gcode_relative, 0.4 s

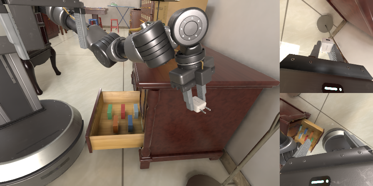R 493 92 642, 0 0 -100, 0 -100 0, 110. L 752 328 498, 31 20 -93, 34 89 30, 36. Camera 809 -21 720, -51 67 -55, 77 63 5

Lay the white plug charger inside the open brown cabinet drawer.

T2 G91 G1 X-29.0 Y-59.6 Z-60.0 A1.1 B-7.6 C2.8 S0.0
